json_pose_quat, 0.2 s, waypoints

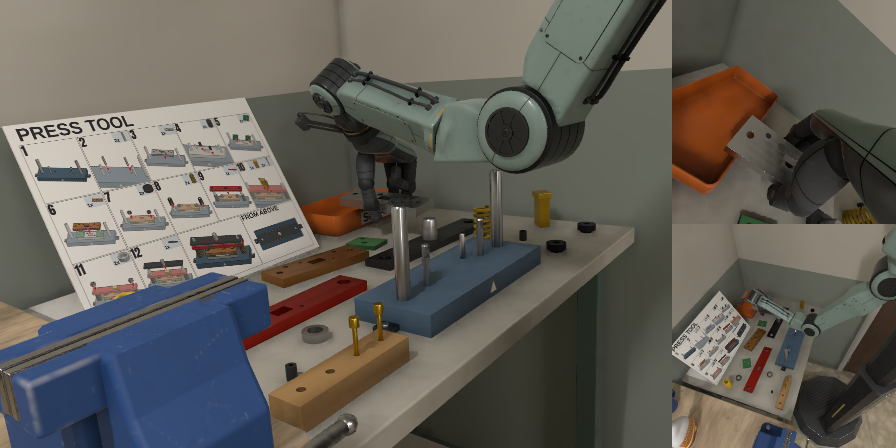R 607 291 47, 1 -1 -100, 73 -68 2, 37, tips 19 28 148, 31 87 150, 8 82 149, -14 52 67. Base. Camera -508 382 306, 97 0 -24, -2 -100 -8
{"arm": {"position": [0.607, 0.291, 0.047], "rotation": [0.007, 0.917, 0.398, 0.005], "gripper": 0.037, "thumb": [0.019, 0.028, 0.148], "index": [0.031, 0.087, 0.150], "middle": [0.008, 0.082, 0.149], "ring": [-0.014, 0.052, 0.067]}, "base": [0.000, 0.000, 0.000]}

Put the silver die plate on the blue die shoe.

{"arm": {"position": [0.606, 0.291, 0.058], "rotation": [0.007, 0.917, 0.398, 0.006], "gripper": 0.023, "thumb": [0.022, 0.045, 0.144], "index": [0.030, 0.076, 0.148], "middle": [0.008, 0.079, 0.148]}}
